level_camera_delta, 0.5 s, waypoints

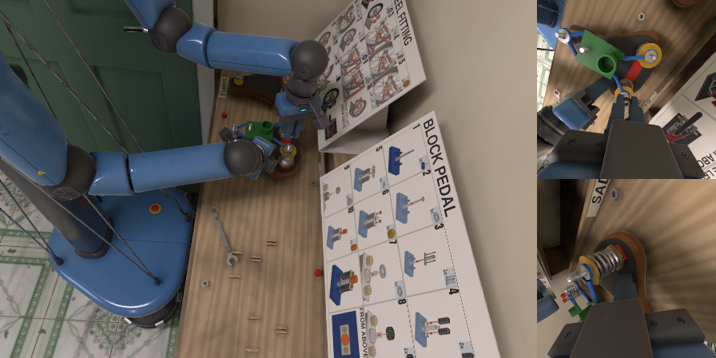R 85 802 556, 34 76 55, -40 65 -65, 0. L 133 706 571, 0 100 -1, 95 0 31, 12. Base. Camera 865, 9 85 52, 99 -11 0

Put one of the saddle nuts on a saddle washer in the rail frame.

R500503500500500500501 L502512488500504500495 B500500500
